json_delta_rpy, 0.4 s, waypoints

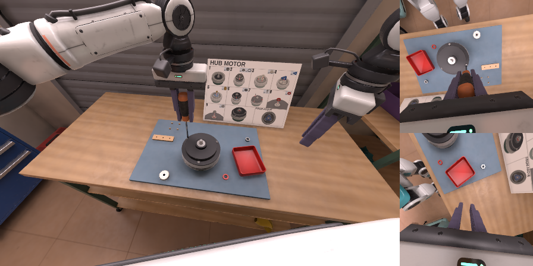R 342 -353 209, 0 0 -100, 69 -72 -1, 22. L 484 -11 208, 0 0 -100, 26 97 0, 29. Base. Head -8 49. Camera 147 -11 509, 65 -9 -75, -14 -99 0

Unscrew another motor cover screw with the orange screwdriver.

{"right": {"position": {"x": 0.1, "y": 0.0, "z": -0.1}}, "left": {"position": {"x": -0.3, "y": 0.4, "z": -2.6}, "rotation": {"roll": 0.1, "pitch": 0.0, "yaw": 7.2}, "grip": 0.00}, "base": {"forward": -0.1, "left": 0.0, "turn_left": 0.0}}
